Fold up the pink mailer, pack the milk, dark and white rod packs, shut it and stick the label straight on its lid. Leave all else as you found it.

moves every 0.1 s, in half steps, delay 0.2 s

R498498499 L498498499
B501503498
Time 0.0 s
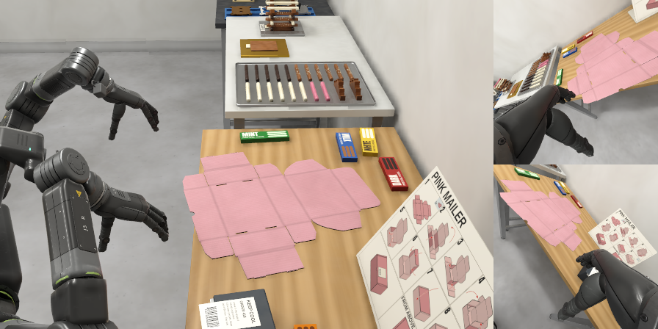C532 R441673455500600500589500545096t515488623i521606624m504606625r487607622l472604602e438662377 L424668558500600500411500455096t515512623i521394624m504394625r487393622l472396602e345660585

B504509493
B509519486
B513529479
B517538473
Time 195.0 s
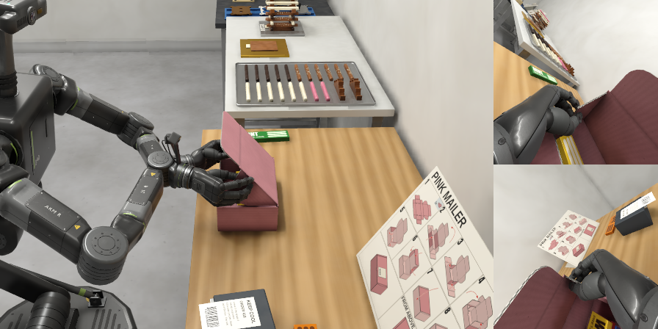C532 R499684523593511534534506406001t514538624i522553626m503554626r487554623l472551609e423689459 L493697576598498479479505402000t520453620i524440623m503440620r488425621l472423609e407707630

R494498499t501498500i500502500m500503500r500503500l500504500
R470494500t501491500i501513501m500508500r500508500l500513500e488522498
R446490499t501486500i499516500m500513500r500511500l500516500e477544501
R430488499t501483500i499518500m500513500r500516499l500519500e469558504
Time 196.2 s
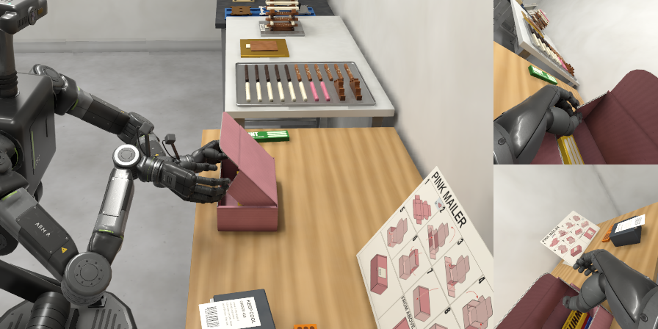C532 R482677519585527545547497412059t515509625i521584626m504584626r487585622l473587610e413697449 L493697576598498478479505402000t520453620i524440623m503440620r488425621l472423609e407707630

R513470471472474519500
R514470473472474519500
R514470473472474519500 L500506500
R513472475474474520500
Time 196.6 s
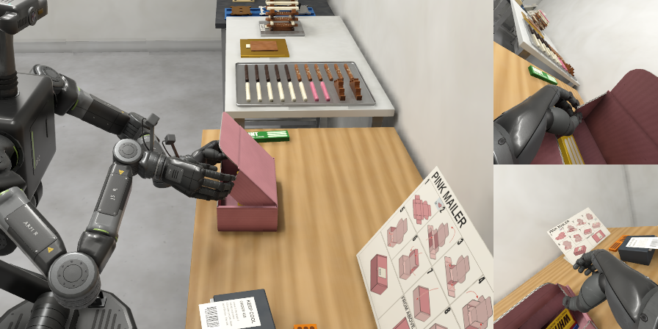C532 R484672513572547552563488423059t515509625i521584626m504584626r487585621l473587610e413686439 L493697576598498479479505402000t520453620i524440623m503440620r488425621l472423609e407707630

R515472476474474520500
R516474483472474519500
R518474487472474519500
R517476493472474519500
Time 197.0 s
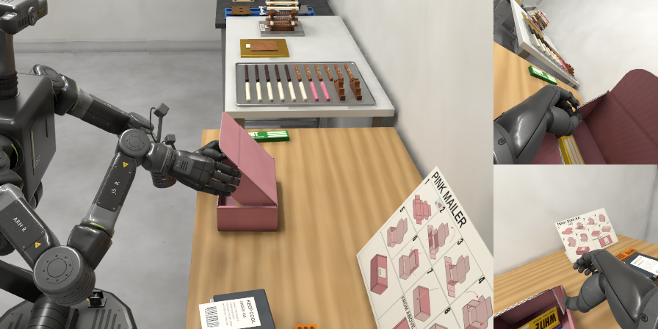C532 R487668508553567552578484440059t515509625i521584626m504584626r487585621l473587610e412676434 L493697576598498479479505402000t520452620i524440623m503440620r488425621l472423609e407707630

R519478499472474519500
R520480506472474519500
R521482511472474519500
R523482517472474519500
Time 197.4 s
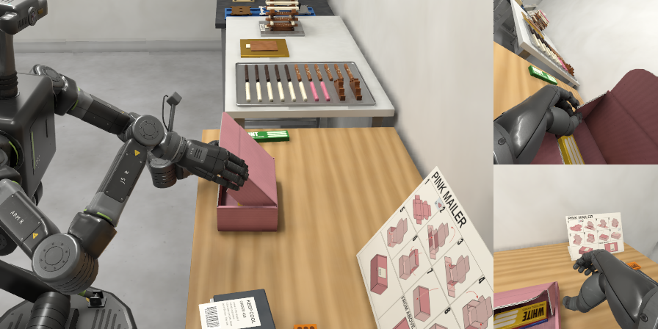C532 R490665507537580547588485455059t515509625i521584626m504584626r487585621l473587610e416668436 L493697576598498479479505402000t520452620i524440623m503440620r488425621l472423609e407707630

R525484525472474519500
R525486529473476517500
R526488532473476517500
R527490535472474519500e535446557
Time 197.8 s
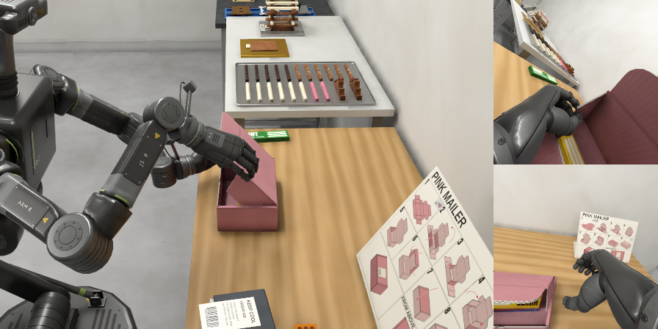C532 R494662510519591536596491474059t515509625i521584626m504584626r487585621l473587610e424661444 L493697576598498479479505402000t520453620i524440623m503440620r488425621l472423609e407707630

R528490537472474519500e534440563
R527488539473474517500e531444569
R527490544473474517500
R525492556474474520500
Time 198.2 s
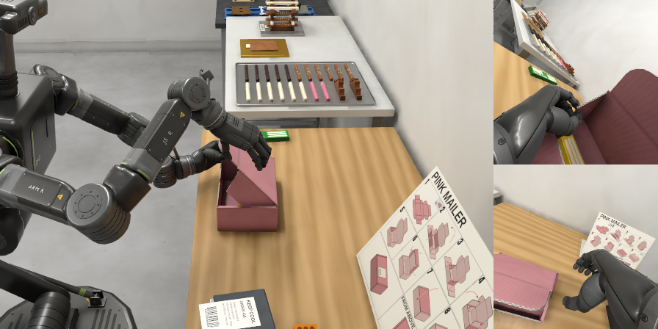C532 R500661517500598518600501494059t515509625i521584626m504584626r487585621l473587610e430650456 L493697576598498479479505402000t520452620i524440623m503440620r488425621l472423609e407707630

R522496570475476518500
R511502594483484511500
R503508610489492503500
R495512620
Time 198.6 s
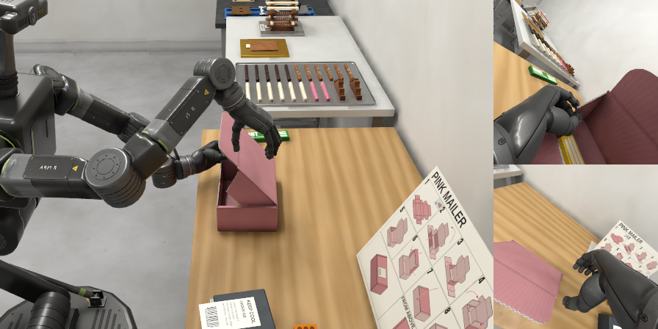C532 R503660527487599502599513508059t515509625i521584626m504584626r487585621l473587610e435642476 L493697576598498479479505402000t520453620i524440623m503440620r488425621l472423609e407707630

R494512614
R494508576
hold
hold
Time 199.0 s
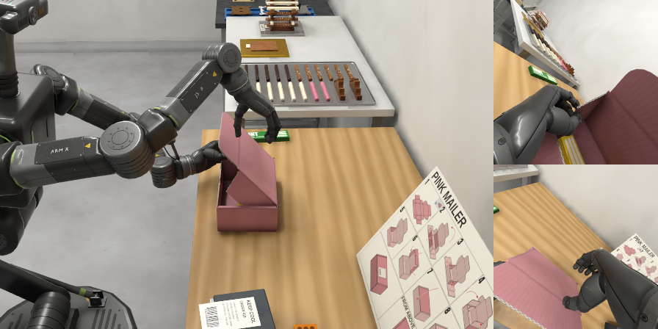C532 R502663551486599498599514510059t515509625i521584626m504584626r487585621l473587610e436641494 L493697576598498479479505402000t520453620i524440622m503440620r488425621l472423609e407707630

R498498495
hold
hold
R478502499e502502483
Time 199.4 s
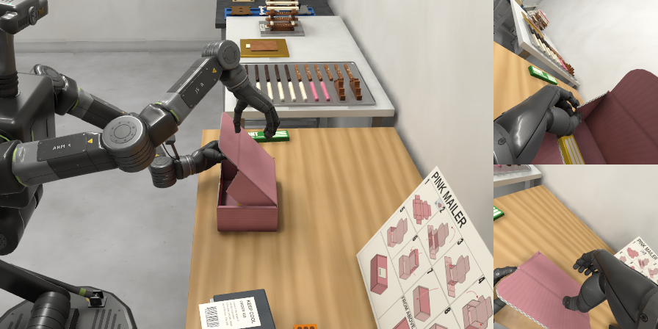C532 R502663551487599499599514509059t515509625i521584626m504584626r487585621l473587610e436641494 L493697576598498479479505402000t520452620i524440622m503440620r488425621l472423609e407707630

R458508498500502500500e503510468
R447518497e504520459
R451528499
R458536498 L501504498
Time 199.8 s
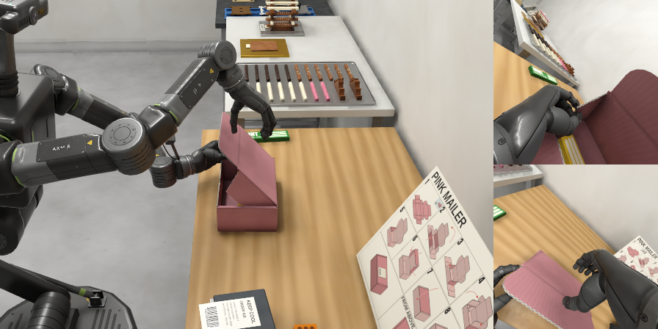C532 R496664551487599499599513508059t515510625i521584626m504584626r487585621l473587610e436643489 L493697576598498479479505402000t520452620i524440622m503440620r488425621l472423609e407707630

R464542499
R473548499501500498500
R483552498501500494500
R492546498500500482500
